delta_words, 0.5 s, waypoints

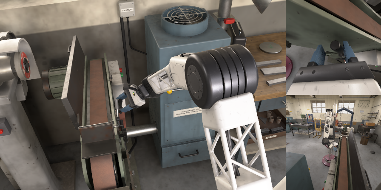R -147 870 965, -84 54 -8, -35 -41 84, 53. Camera 1909, -4 65 76, 100 5 0

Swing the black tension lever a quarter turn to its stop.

R right 2 down 25 near 22 tipaway 11 ccw 7 tipleft 2 close 1
